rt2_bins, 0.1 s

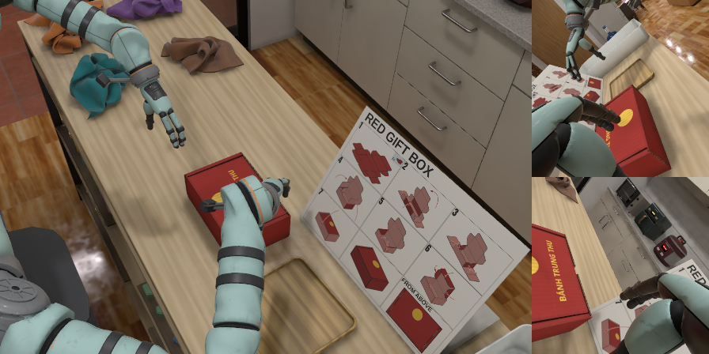R 542 -161 1030, 12 8 -99, 80 58 14, 81, tips 13 -10 103, 18 89 104, 3 89 106. L 457 153 1014, -4 -16 -99, -26 95 -14, 81, tips 13 10 103, 18 -89 104, 4 -89 105. Base. Camera 180 -770 1897, 34 59 -74, 87 -50 0

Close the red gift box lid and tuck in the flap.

0 128 128 128 128 128 128 0 128 128 128 128 128 128 128 128 128 128 128 128 128 128 128 2 128 128 128 128 128 128 128 128 128 128 128 128
